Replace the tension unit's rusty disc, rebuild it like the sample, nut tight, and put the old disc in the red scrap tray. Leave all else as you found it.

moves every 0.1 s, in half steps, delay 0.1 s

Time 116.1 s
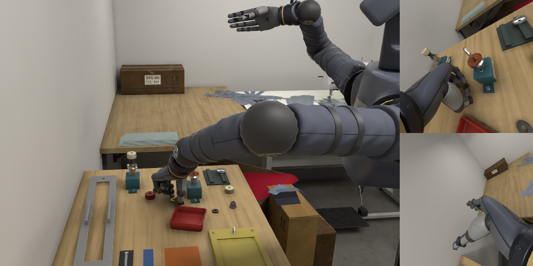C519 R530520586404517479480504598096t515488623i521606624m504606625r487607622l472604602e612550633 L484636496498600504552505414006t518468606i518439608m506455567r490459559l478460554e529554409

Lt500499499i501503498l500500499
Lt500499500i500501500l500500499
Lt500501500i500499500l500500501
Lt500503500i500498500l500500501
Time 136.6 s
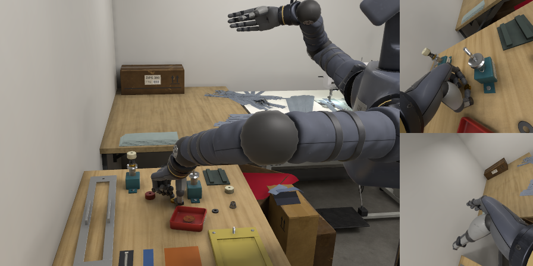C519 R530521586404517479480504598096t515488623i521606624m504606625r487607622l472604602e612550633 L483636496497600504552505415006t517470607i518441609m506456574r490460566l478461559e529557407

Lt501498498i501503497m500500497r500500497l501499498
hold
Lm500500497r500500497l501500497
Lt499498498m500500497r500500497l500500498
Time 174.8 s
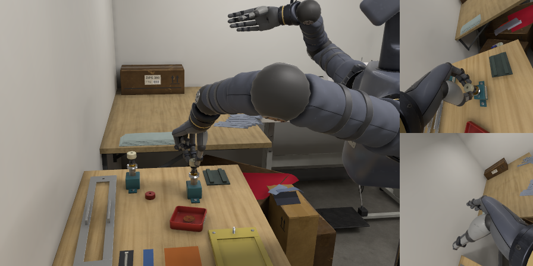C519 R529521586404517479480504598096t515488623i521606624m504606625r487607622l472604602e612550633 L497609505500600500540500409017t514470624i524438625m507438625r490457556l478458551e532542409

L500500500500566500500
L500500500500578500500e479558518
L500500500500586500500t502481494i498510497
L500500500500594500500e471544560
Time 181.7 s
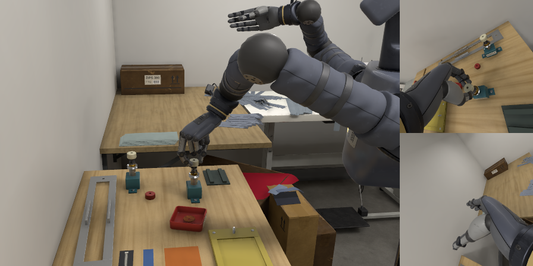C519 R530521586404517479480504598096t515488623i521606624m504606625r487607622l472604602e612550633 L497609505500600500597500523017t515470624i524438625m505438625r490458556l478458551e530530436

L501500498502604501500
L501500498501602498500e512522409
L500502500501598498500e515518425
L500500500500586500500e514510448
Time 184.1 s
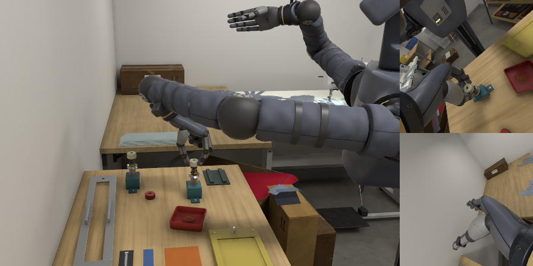C519 R529521586404517479480504598096t515488623i521606624m504606625r487607622l472604602e612550633 L497609504501600501400501496017t514471624i524438625m505438625r490457556l478458551e522561448

L500500500499490502500t501500500i500499500m500499500
L500500500499472504500t500502500i500498500m500498500
L500500500497450503500t500502500i500497500m500497500
L500500500497424501500t500503500i500496500m500496500e503496425
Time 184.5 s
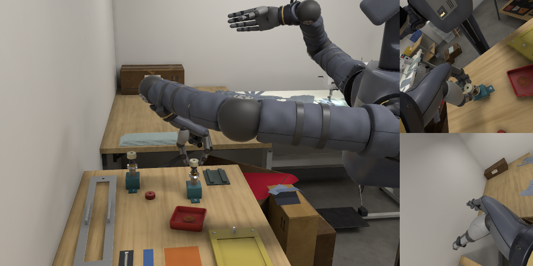C519 R530521586404517479480504598096t515488623i521606624m504606625r487607622l472604602e612550633 L497609505500600500403500475022t514473624i524436625m505436626r490457556l478458551e521561442

L498500499500404500500t500503500
L499500497502398501500t500503500e516490391
L501500496502396501500t500501500i500498500m500498500r500502503l500501503
L501498498502394501500t501499500m501498500r500501503e527470408
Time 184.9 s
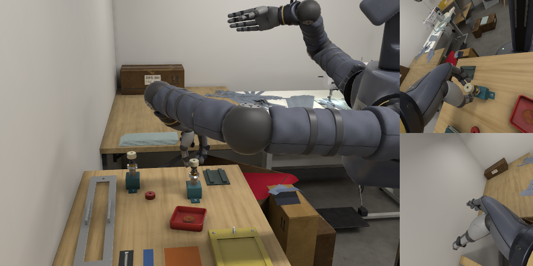C519 R529520586404517479480504598096t515488623i521606624m504606625r487607622l472604602e612550633 L497609504500600499446500416029t514476624i524433625m505433626r490457557l478459551e524559421

L500500500500398500500t501499500r500502506l501502506
L502498501502408501500r500500504l501501503e530442449
L502500501501420503500r500500502l500500503
L500498500502426501500r500500502l500500502e525422494
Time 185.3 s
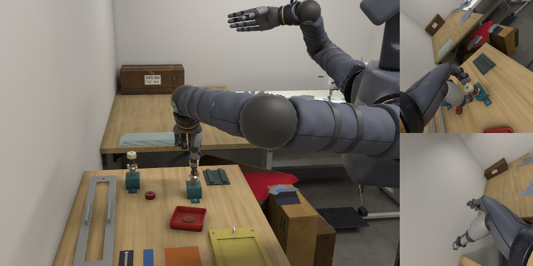C519 R530521586404517479480504598096t515488623i521606624m504606625r487607622l472604602e612550633 L497609505500600500514500401029t515475624i524431625m506431626r490459562l478460556e530547409

L500498500500434500500r500500502
L500498500500438500500r500500502
L500500500500440500500r500500502l501500501e514446526
L502500501500436500500e500484517
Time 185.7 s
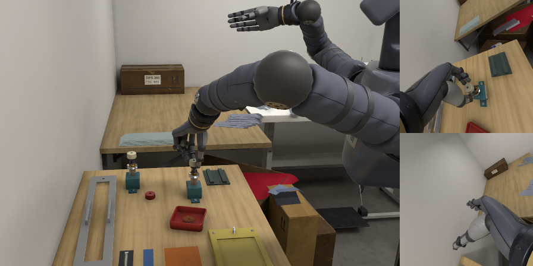C519 R530521586404517479480504598096t515488623i521606624m504606625r487607622l472604602e612550633 L497609504500600500558500419029t515475624i524431625m506431626r490459564l478460558e535532413

L500500500500428500500r500501501e485518512
L498500499500424500500r500501501l500501501e480524523
L497500501500414500500
L499500502500402500500
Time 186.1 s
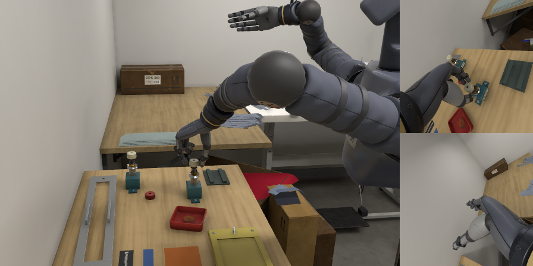C519 R529521585404517479480504598096t515488623i521606624m504606625r487607622l472604602e612550633 L497609504500600500594500465029t515475624i524431625m506431626r490460566l478461560e531534419

L501498503500396500500e488480597
L501500503500396500500
L500500500498396499500
L501502498498394499500e493508593
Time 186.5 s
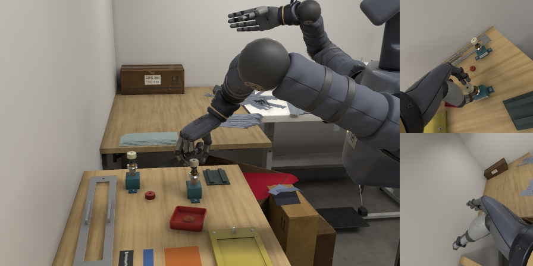C519 R530521586404517480480504598096t515488623i521606624m504606625r487607622l472604602e612550633 L497609505500600500591500541029t515475624i524431625m506431626r490460566l478461560e529532439

L500502500498394499500
L500500500501396498500e502512581
L502500501501396498500
L502498501500402500500
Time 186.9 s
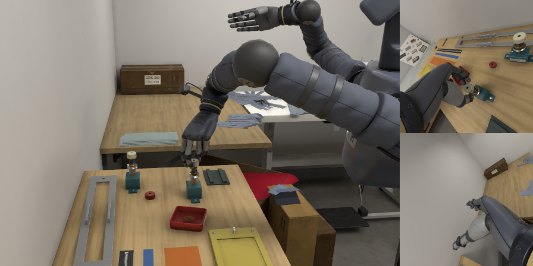C519 R530521586404517480480504598096t515488623i521606624m504606625r487607622l472604602e612550633 L497609505500600500533500594029t515475624i524431625m506431626r490460566l478461560e529536456

L500502500500438500500
L498500499500478500500
hold
L503500499500500500500
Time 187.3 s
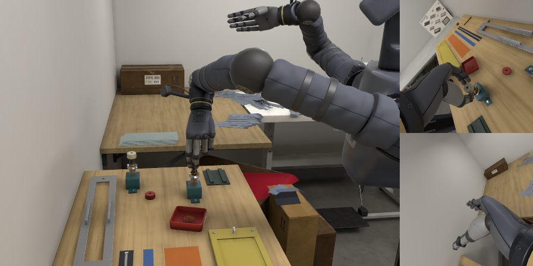C519 R529521586404517479480504598096t515488623i521606624m504606625r487607622l472604602e612550633 L497609505500600500505500600029t515475624i524431625m506431626r490460566l478461560e528539460

L500500500
hold
Lt500497500i500502500m500504499
Lt500495500i500504500m500506499
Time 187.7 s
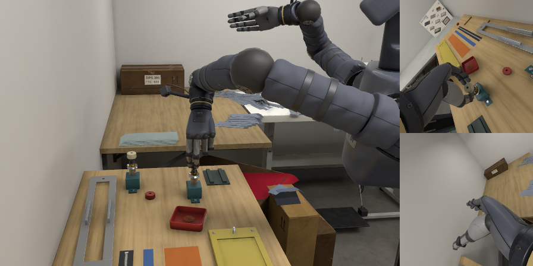C519 R529521586404517479480504598096t515488623i521606624m504606625r487607622l472604602e612550633 L497609505500600500505500600028t515475624i524432625m506432625r490460566l478461560e528539460

Lm500505500
Lt500496500i500504500m500504500
Lt500501500i500504500m500499500
Li500504500
Lt500493498i499502499m500504498
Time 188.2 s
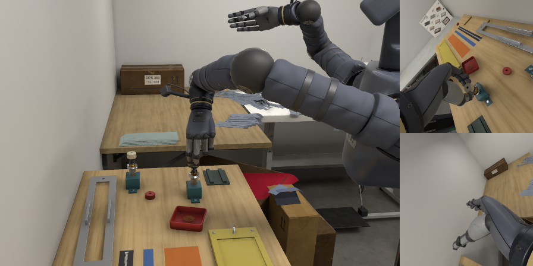C519 R530521586404517479480504598096t515488623i521606624m504606625r487607622l472604602e612550633 L497609505500600500505500600022t515473625i524437626m506435625r490460566l478461560e528539460

Lt501485496i499505498m500508497r500500497l501499497
Lt501489498i499503499m500506499
L500500500500502500500t501488497i499505498r500500497
L501500498500508500500t501487496i499506498m500507498r500500497l501500498
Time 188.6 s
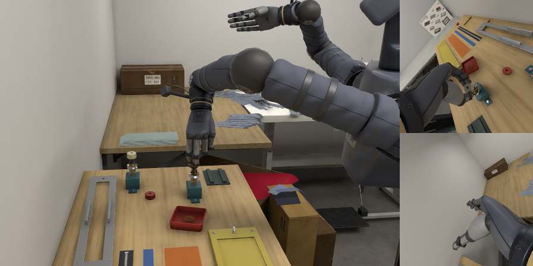C519 R530521586404517479480504598096t515488623i521606624m504606625r487607622l472604602e612550633 L497609505500600500506500600019t515471624i523437625m506437625r490460563l479460557e528539460

L501500498500522500500t501486496i499507498l501500498e504484493
L500500500500540500500r500500497l500500498
L500500500500566500500m499507497r500500497l500500498
L500500500500590500500l500500498
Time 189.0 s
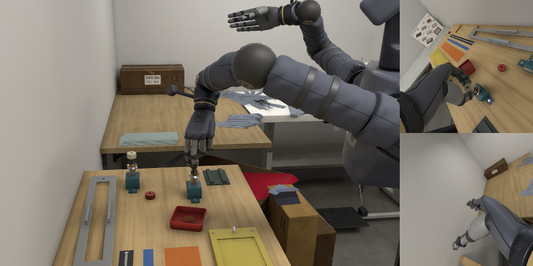C519 R530521586404517479480504598096t515488623i521606624m504606625r487607622l472604602e612550633 L497609505500600500537500593019t515470624i524437625m506437625r490460560l479460554e529535456

L501500498500602500500t500485496r500499497l500499498e506470434
L501500498500604500500t501483495i499508498m500508497l500499498
L500500500500604500500t501480493m500509496e506484415
L500500500500604500500t501479493i499509497r500499499l500499499
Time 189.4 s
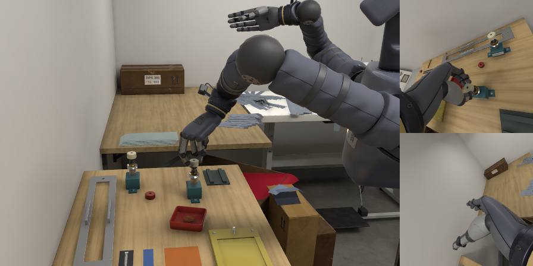C519 R530521586404517479480504598096t515488623i521606624m504606625r487607622l472604602e612550633 L497609505500600500592500539018t515470624i524437625m506437625r490459557l478459552e530530440

L499500497500604500500t501482494i499508497e509504401
L498500499501604498500t501480494i498509497m500510496r500498499l500499499
L500500500501600498500e512522409
L501500498503596499500e515518425
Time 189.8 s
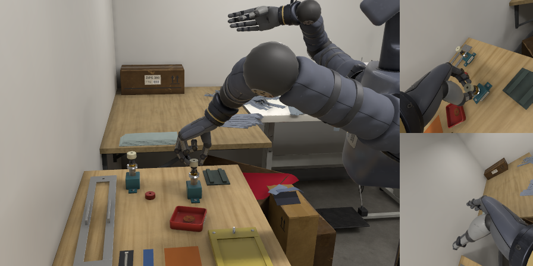C519 R530521586404517479480504598096t515488623i521606624m504606625r487607622l472604602e612550633 L497609505500600499592499462018t515470624i523437625m506437625r490457556l478458551e532533420

L500500500502586501500t501480493i499509497e514510448
L500500500502572501500
L500500500500562500500
L498500499500562500500t501485496i499506498m500508497e496532482
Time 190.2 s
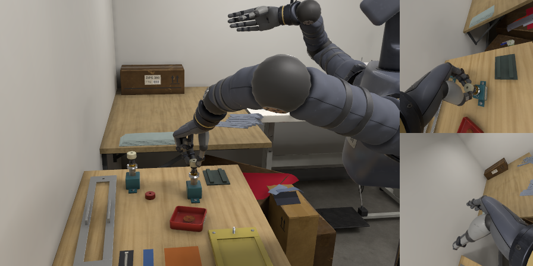C519 R530521586404517479480504598096t515488623i521606624m504606625r487607622l472604602e612550633 L497609505500600500556500417018t515470624i524437625m506437625r490457556l478458551e533537411

L498500499500564500500t501487496
L500500500500564500500t501485496
L500500500500568500500t500486496m499507497
L500500500500578500500e476560521
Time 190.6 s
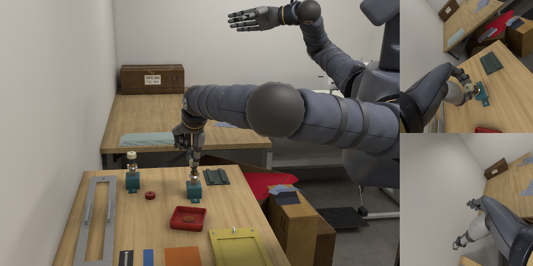C519 R530521586404517479480504598096t515488623i521606624m504606625r487607622l472604602e612550633 L497609504500600500510500401018t515470624i524437625m506437625r490457556l478458551e530550409

L500500500500588500500t500485496m499508497
L500500500500598500500t501483494i499507498m500509496e473542560
L500500500500604500500t501481494i499508498m500510496
L499500502500604500500t501480493i498509497e475520597
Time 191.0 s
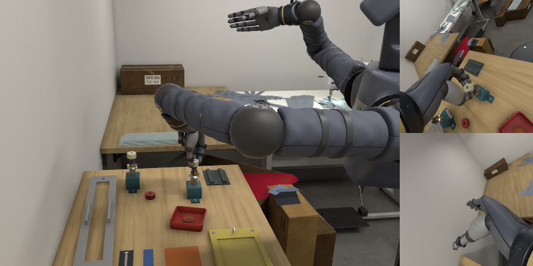C519 R529521586404517479480504598096t515488623i521606624m504606625r487607622l472604602e612551633 L497609504500600500442500419018t515470624i524437625m506437625r490457556l478458551e524559422

L500500500500604500500
L502500501499606502500e490500609
L502500501497604501500
L502500501497570501500
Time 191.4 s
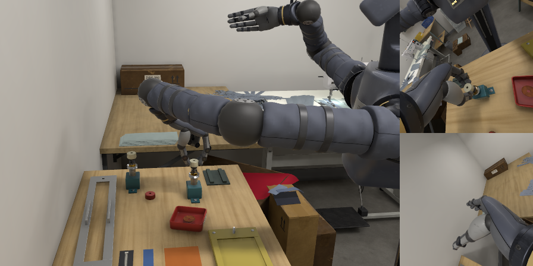C519 R529521586404517479480504598096t515488623i521606624m504606625r487607622l472604602e612551633 L497609504501600501401501484018t515470624i523437625m506437625r490457556l478458551e521561445

L502500501497528501500
hold
hold
L500500500499496502500t501482494i499507498m500508496
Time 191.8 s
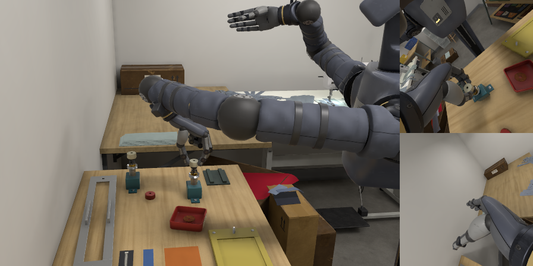C519 R529521586404517479480504598096t515488623i521606624m504606625r487607622l472604602e612551633 L497609504501600501400501497018t515470624i523438625m506438625r490457556l478458551e522561449

L500500500499488502500t500493498i500503499m500503498
L500500500499470502500t500501500i500499500m500499500
L500500500497450501500t500502500i500498500m500498500e499496455
L500500500497426501500t500503500i500497500m500497500
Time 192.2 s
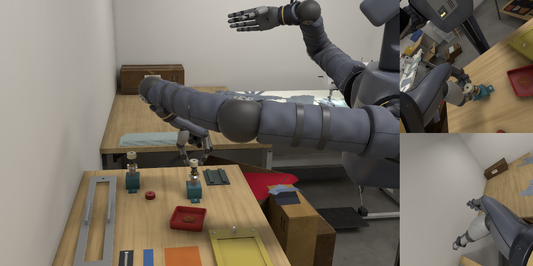C519 R530520586404517479480504598096t515488623i521606624m504606625r487607622l472604602e612550633 L497609505500600500403500475021t514472624i524436625m506436625r490457556l478458551e521561443

L501500498499406502500t501503500i500497500m500497500e507494401
L501500498502398501500
L499498497502396501500i500499500m500498500r500501501l500501501e522482398
L499498497502394501500i500499500m500498500r500501502
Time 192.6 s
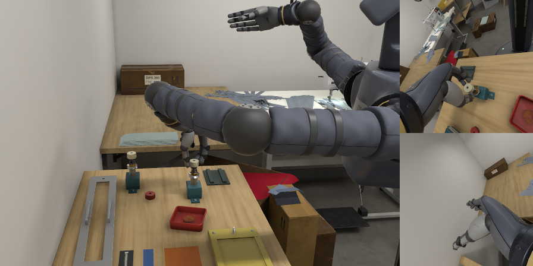C519 R529521586404517479480504598096t515488623i521606624m504606625r487607622l472604602e612550633 L497609505500600499446500416027t515475624i524433625m506433625r490457556l478458551e524559421

L501500498502396501500r500502506l501502505e530460424
L502500501502408501500i500499500r500501504l501501504e530442449
L502498501502420501500r500503504l501501506e527426476
L500498500500428500500r500502503
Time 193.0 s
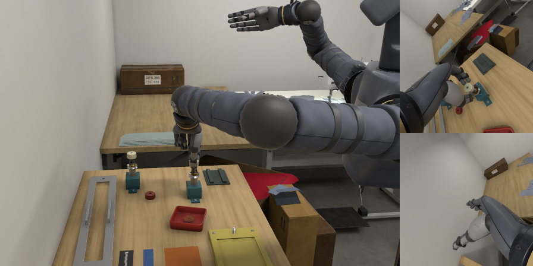C519 R530521586404517479480504598096t515488623i521606624m504606625r487607622l472604602e612550633 L497609505500600500514500401028t515475624i524432625m506432625r490460561l479460556e530547410

L500498500500434500500r500501503l500501503
L502500501500438500500l500500502
L500500500500440500500r500499501e514444526
L500500500500436500500r500499501e500482517
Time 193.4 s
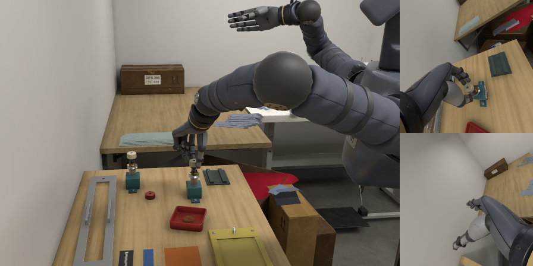C519 R530521586404517479480504598096t515488623i521606624m504606625r487607622l472604602e612550633 L497609504500600500558500419029t515475624i524432625m506432625r491461564l479461559e534532413

L500500500500428500500r500499501e485518512
L498500499500424500500r500500501e480524523
L498500499500414500500
L499498502500402500500
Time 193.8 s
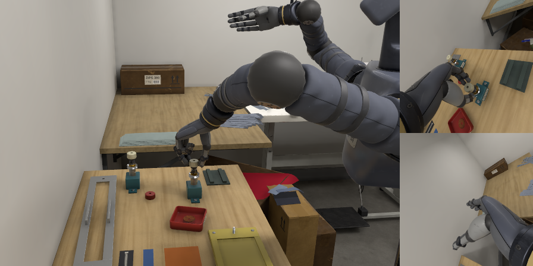C519 R529520585404517479480504598096t515488623i521606624m504606625r487607622l472604602e612550633 L497609504501600500594500465029t515475624i524432625m506432625r491460566l479461560e531534419

L501498504500396500500e486482595
L501500503500394500500
L500500500498394499500e493496599
L500502500498396499500
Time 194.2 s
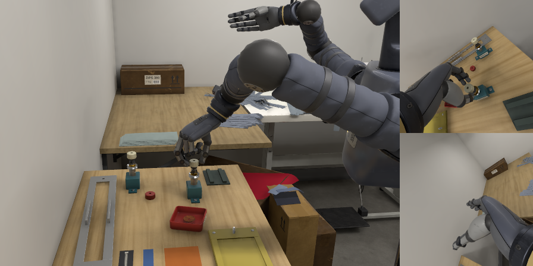C519 R530521586404517479480504598096t515488623i521606624m504606625r487607622l472604602e612550633 L497609505500600501591500542029t515475624i524432625m506432625r491460566l479461560e529532440

L500502500498396499500
L502500501498396499500e501514578
L502500501500396500500
L502500501500402500500e498528554
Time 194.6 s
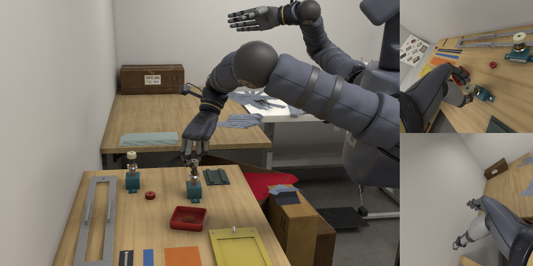C519 R530520586404517479480504598096t515488623i521606624m504606625r487607622l472604602e612550633 L497609505499600500533500594029t515475624i524432625m506432625r491460566l479461560e528536456

L501502498501436498500
hold
L500498500500498500500
hold
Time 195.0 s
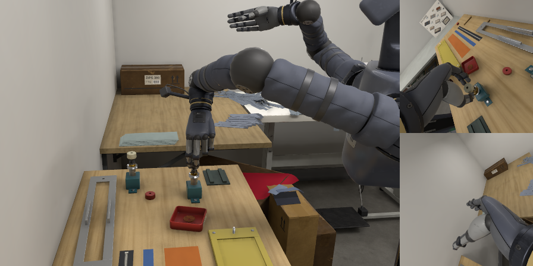C519 R529521586404517479480504598096t515488623i521606624m504606625r487607622l472604602e612550633 L497609505500600500505500600029t515475624i524432625m506432625r491460566l479461560e528539460

L500500500t500497500i500501500m500502500
Lt500495500i500503500m500504500
hold
Lt500496500i500503500m500504500
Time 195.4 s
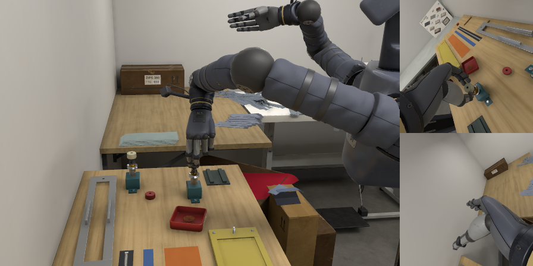C519 R529521586404517479480504598096t515488623i521606624m504606625r487607622l472604602e612550633 L497609505500600500505500600023t515472624i524434625m506435625r491460566l479461560e528539460

Lt500501500i500503500m500504500
Li500503501m500499501
Lt500496499i500499500m500501499
Lt501486497i499503499m500504498r499499498l500500498
Lt501482495i499505498m500507497r500500497l501500497
Lt501487496m500506498r500500497
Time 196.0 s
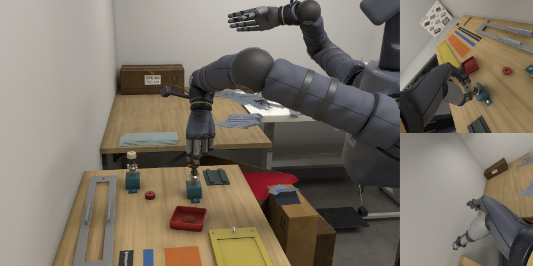C519 R530521586404517479480504598096t515488623i521606624m504606625r487607622l472604602e612550633 L497609505500600500506500600019t515470624i523436625m506436625r490460564l479461558e528539460

Lt501486496i499506498m500507497r500500497l501499497
L501498498500502500500r500500497
L501498498500506500500r500500497l500500498
L501500498500522500500m500506498r500500497l500500498
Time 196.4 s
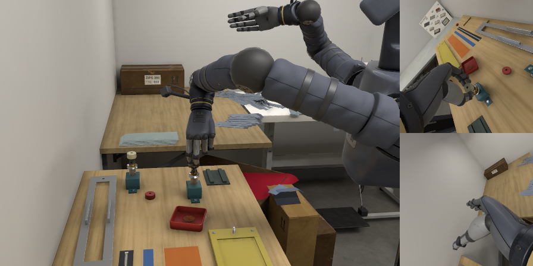C519 R529521586404517479480504598096t515488623i521606624m504606625r487607622l472604602e612550633 L497609505500600500508500600019t515470624i523436625m506437625r490460560l479460555e528539460

L501498498500540500500
L501498498500566500500r500499498l500499498
L499500497500590500500e506466451
L499500497502602501500t500484495i499506498r499499498l500499498
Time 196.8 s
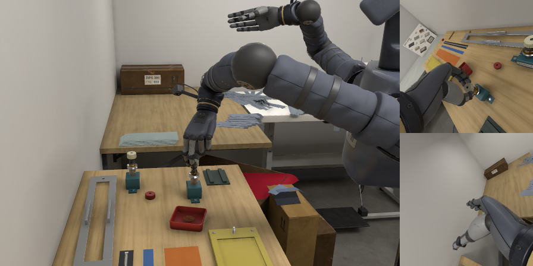C519 R530521586404517479480504598096t515488623i521606624m504606625r487607622l472604602e612550633 L497609505500600500554500584019t516470624i523436625m506437625r491459558l479459553e529534453

L501500498502604501500t500482494i499507498m500507497r499499499
L498500499500604500500t501480494i499508498m500508497l500499499e508482416
L498500499500604500500r500498499
L498498499500604500500e509504401
